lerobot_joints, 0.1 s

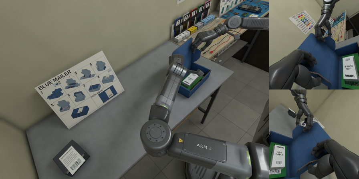R joints 68 83 -61 110 120 -37 -43, 483 -300 980, 33 27 -90, 56 71 42, 30, tips 16 24 123, 23 69 125, 6 70 124, -10 40 65, -21 39 59. L joints 94 25 -89 101 66 -32 21, 507 -109 980, 25 -34 -91, -35 84 -41, 39, tips 15 -18 124, 24 -72 125, 6 -72 125, -10 -40 65, -21 -39 59. Torso joints 239. Base. Camera 232 480 1575, 49 -42 -76, -77 -63 -14
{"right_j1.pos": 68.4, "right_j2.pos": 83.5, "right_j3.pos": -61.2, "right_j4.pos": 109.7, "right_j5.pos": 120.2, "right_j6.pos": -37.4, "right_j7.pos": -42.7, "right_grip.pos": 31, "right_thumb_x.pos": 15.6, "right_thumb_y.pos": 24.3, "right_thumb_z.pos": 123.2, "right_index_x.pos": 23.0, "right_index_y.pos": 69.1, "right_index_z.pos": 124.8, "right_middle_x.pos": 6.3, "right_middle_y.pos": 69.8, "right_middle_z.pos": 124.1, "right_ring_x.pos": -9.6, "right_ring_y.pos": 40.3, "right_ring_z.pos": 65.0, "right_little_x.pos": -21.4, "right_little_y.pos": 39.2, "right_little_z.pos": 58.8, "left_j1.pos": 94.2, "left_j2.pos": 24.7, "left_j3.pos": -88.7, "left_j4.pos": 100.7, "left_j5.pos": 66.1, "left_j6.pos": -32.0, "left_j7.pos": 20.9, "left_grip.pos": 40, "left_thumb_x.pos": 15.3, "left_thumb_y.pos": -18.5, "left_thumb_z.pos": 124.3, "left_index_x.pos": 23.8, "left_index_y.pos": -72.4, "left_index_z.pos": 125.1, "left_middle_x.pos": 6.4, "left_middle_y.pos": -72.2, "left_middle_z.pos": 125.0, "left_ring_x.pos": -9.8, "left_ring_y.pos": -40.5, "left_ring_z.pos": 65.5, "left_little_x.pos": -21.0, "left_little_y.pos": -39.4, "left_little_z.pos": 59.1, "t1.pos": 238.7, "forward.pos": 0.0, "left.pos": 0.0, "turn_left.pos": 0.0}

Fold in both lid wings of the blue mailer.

{"right_j1.pos": 67.6, "right_j2.pos": 80.9, "right_j3.pos": -59.1, "right_j4.pos": 102.4, "right_j5.pos": 130.1, "right_j6.pos": -46.5, "right_j7.pos": -57.3, "right_grip.pos": 0, "right_thumb_x.pos": 17.5, "right_thumb_y.pos": 48.0, "right_thumb_z.pos": 116.0, "right_index_x.pos": 22.6, "right_index_y.pos": 60.2, "right_index_z.pos": 122.3, "right_middle_x.pos": 5.3, "right_middle_y.pos": 61.8, "right_middle_z.pos": 121.2, "right_ring_x.pos": -9.6, "right_ring_y.pos": 40.3, "right_ring_z.pos": 62.0, "right_little_x.pos": -20.4, "right_little_y.pos": 39.2, "right_little_z.pos": 55.8, "left_j1.pos": 95.2, "left_j2.pos": 26.2, "left_j3.pos": -89.9, "left_j4.pos": 96.3, "left_j5.pos": 88.9, "left_j6.pos": -28.2, "left_j7.pos": -4.8, "left_grip.pos": 23, "left_thumb_x.pos": 16.3, "left_thumb_y.pos": -33.4, "left_thumb_z.pos": 121.3, "left_index_x.pos": 22.8, "left_index_y.pos": -68.4, "left_index_z.pos": 124.1, "left_middle_x.pos": 6.4, "left_middle_y.pos": -69.2, "left_middle_z.pos": 123.0, "left_ring_x.pos": -9.8, "left_ring_y.pos": -40.5, "left_ring_z.pos": 62.9, "left_little_x.pos": -20.0, "left_little_y.pos": -39.4, "left_little_z.pos": 56.1, "t1.pos": 238.8, "forward.pos": 0.1, "left.pos": 0.0, "turn_left.pos": 0.0}
